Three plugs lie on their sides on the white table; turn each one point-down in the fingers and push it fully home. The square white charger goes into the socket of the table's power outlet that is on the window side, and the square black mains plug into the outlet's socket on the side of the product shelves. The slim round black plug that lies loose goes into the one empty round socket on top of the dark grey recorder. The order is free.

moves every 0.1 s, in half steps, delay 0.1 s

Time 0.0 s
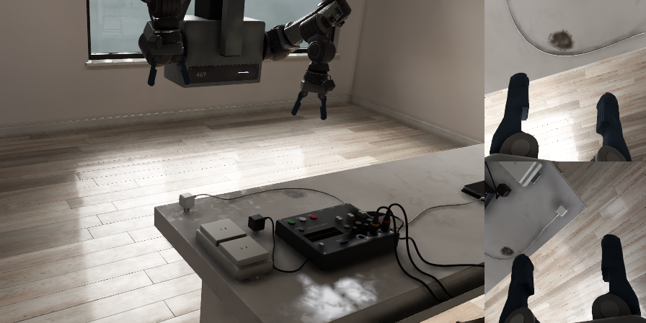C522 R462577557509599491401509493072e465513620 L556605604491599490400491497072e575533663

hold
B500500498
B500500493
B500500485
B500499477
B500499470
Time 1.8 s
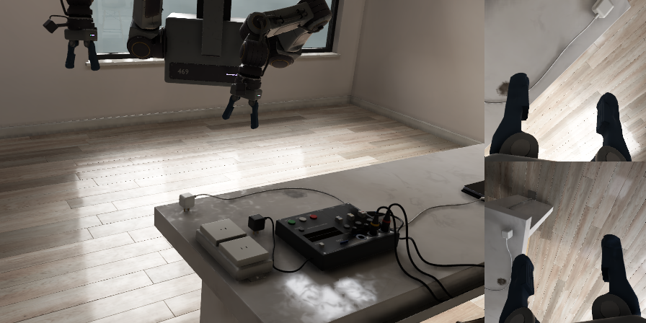C522 R398577586504599488412509547072e434513637 L504605576488599497414491550072e551533616

B501498418
B501498419
B501499420
B500499421
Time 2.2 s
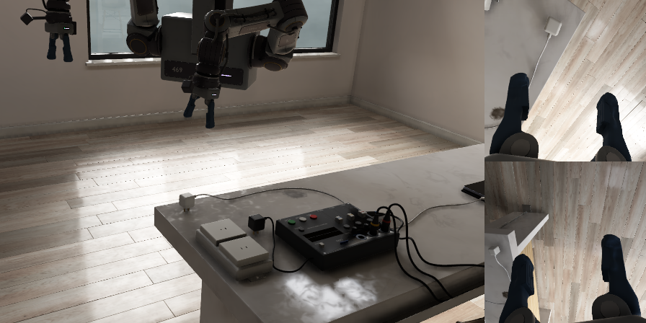C522 R377577609500599487427509567072e425513650 L476605573487599500429491570072e532533600

B500498424
B501498427
B501498431
B501498435
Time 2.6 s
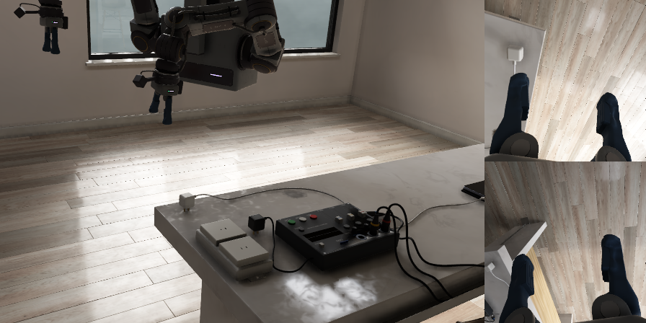C522 R363577636497599487445509583072e419513664 L451605577487599503448491585072e511533590

B501498440
B500499446
B500499452
B501499458
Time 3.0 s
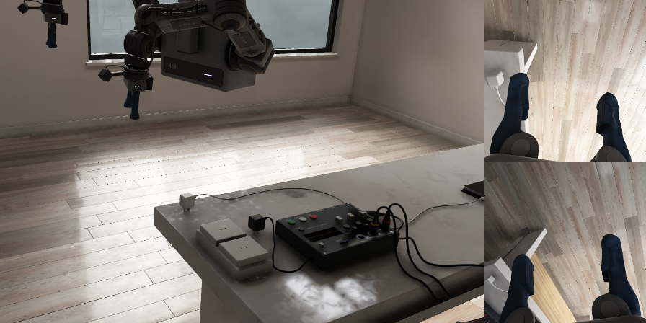C522 R356577658495599488461509592072e416513676 L431605584488599505465491593072e493533586

B501499465
B500500472
B500500479
B500500487
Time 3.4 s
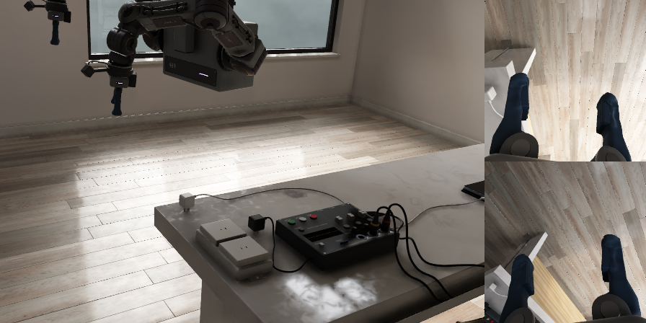C522 R354577672494599489472509595072e416513683 L421605590489599506475491596072e483533585

B500499494
hold
hold
hold
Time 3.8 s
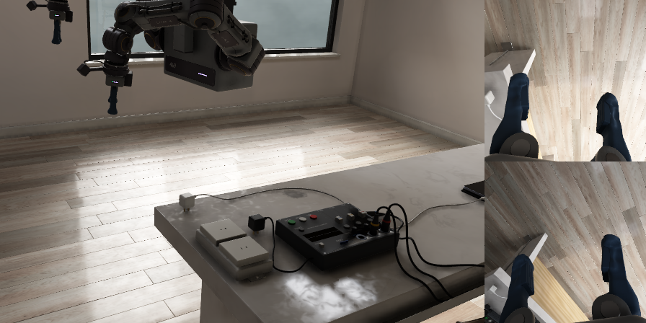C522 R354577675494599489474509596072e416513684 L418605592489599507478491597072e480533585

hold
hold
hold
L501498497501500502500
L504496491505500504500
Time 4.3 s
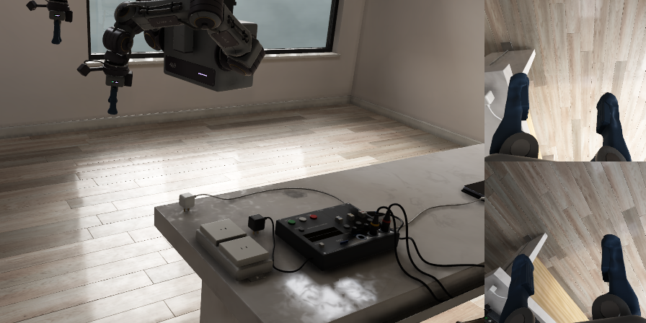C522 R354577675493599489474509596072e416513684 L418605592489599507478491597072e480533585

L506494482507502508500
L511492472510502513500e537518468
L515488463512502516500e552526459
L522486452515502521500e567534452
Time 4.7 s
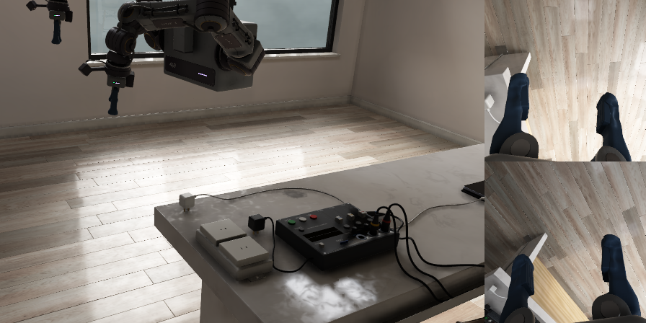C522 R354577675494599489474509596072e416513684 L420604588483598512479485597072e484534582

L529486440516502526500e580540451
L539486429515500528500e594546455
L551488418513498532500e604554460
L564490409510494536500e618564468
